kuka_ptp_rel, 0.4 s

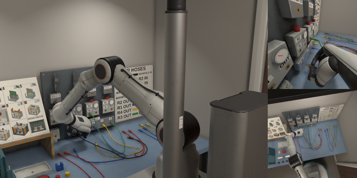R joints -12 54 78 132 -59 -3, 834 -8 48, 53 -3 -84, -7 -100 -1, 0, tips 24 52 155, 26 78 157, 9 64 89, -14 61 79, -31 59 72. Torso joints 579. Base. Camera -507 652 689, 75 -61 -25, -63 -77 -1

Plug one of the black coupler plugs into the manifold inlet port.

PTP_REL {A1 0.32, A2 1.68, A3 -3.10, A4 2.28, A5 -1.46, A6 -1.55}
